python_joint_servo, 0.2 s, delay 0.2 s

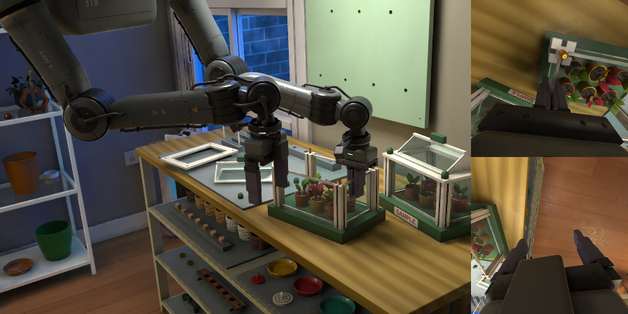R joints 16 -10 -30 79 -2 -98 34, 463 22 210, 0 0 -100, 0 -100 0, 94. L joints 21 2 7 60 7 -81 63, 536 314 109, 0 0 -100, -98 22 0, 7. Torso joints 688. Base. Camera 1044 -840 643, -58 75 -32, 80 59 -7
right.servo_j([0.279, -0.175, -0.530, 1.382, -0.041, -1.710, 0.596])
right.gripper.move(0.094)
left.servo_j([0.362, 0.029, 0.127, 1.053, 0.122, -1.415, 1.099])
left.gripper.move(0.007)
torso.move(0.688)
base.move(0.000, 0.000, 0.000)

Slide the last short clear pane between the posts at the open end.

left.servo_j([0.362, 0.030, 0.127, 1.054, 0.123, -1.416, 1.099])
left.gripper.move(0.022)
